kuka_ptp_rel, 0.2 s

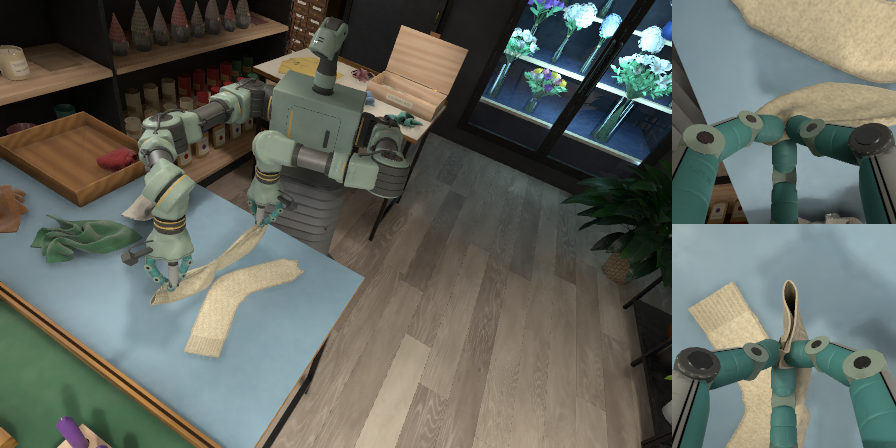R joints 92 20 -77 57 -138 112 -37, 682 -167 141, 20 3 -98, -79 -59 -18, 2, tips 0 -10 144, 7 4 143, -8 4 144. L joints 104 7 -93 102 -110 104 65, 411 -47 142, 0 0 -100, 100 6 0, 3, tips 0 10 144, 8 -4 143, -8 -4 143. Torso joints 281. Base. Camera 1153 143 857, -75 1 -66, -18 96 21

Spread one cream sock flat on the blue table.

R: PTP_REL {A1 -0.83, A2 -1.11, A3 -0.01, A4 -0.55, A5 -0.53, A6 -1.08, A7 0.99}
R: GRIP(1.5)
L: PTP_REL {A1 -0.92, A2 1.11, A3 -0.65, A4 1.09, A5 -0.74, A6 -0.75, A7 0.27}
L: GRIP(0.6)
